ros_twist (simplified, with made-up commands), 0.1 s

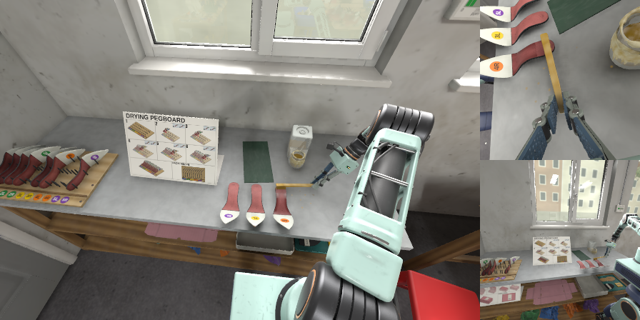R 521 -141 43, -23 51 -83, 97 5 -23, 13. Base. Head 6 49. Camera -3 143 762, 66 7 -75, 10 -99 0

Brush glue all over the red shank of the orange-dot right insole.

twist: {linear: {x: 0.060, y: -0.004, z: -0.013}, angular: {x: -0.02, y: -0.08, z: 0.01}}
gripper: {position: 0.009}
cmd_vel: {linear: {x: 0.000, y: 0.000}, angular: {z: 0.00}}
head: {pan: 0.00, tilt: 0.00}
